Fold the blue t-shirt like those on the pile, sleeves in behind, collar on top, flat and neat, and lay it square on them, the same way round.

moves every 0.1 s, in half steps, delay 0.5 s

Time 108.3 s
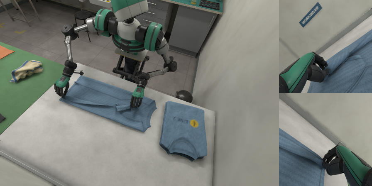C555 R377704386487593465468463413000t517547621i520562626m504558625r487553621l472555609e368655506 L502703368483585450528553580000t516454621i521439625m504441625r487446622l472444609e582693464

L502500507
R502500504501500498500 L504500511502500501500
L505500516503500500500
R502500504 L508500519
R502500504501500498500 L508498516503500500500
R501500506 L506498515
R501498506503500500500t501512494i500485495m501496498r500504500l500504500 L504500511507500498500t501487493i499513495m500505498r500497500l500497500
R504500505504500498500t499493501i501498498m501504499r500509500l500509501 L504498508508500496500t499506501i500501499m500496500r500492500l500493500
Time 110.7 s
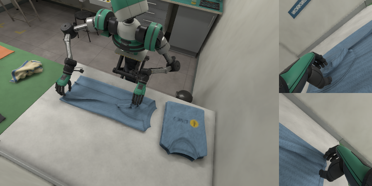C555 R379705392491597475466474409048t515516624i521579625m504579625r487579622l473580609e367652508 L506702378489595471532531589048t515485624i521422625m504422625r487420622l472418610e587689459

R511488528507500498500 L498478499515506494500e498488453
R508484529507500498500 L497472498515508494500
R508480529508500496500 L497468498514508495500
R506474525508500496500 L495466496510506497500
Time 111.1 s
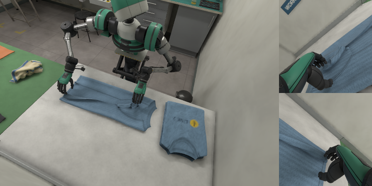C555 R381704398493598479466478409053t515513624i521581625m504581625r487582621l472583609e366650512 L507701382492598481535520591053t515488624i521419625m504419625r487418622l472416609e588687455

R506470522508500496500 L495468496505506496500
R503468520507500498500 L495470494504506498500
R501466516507500498500 L492472491504508498500
R500468513510500497500 L490472487504508498500
